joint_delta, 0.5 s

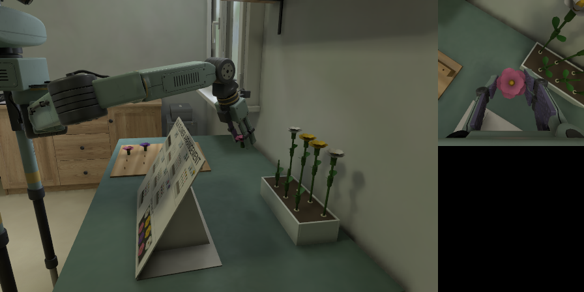R joints 65 105 -82 93 -73 69 -3, 827 -87 207, 39 25 -88, 54 -84 0, 48. Torso joints 612. Base. Camera 566 -929 465, 20 93 -31, 98 -21 2

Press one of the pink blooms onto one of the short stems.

R493487497434503514438491 B500500500
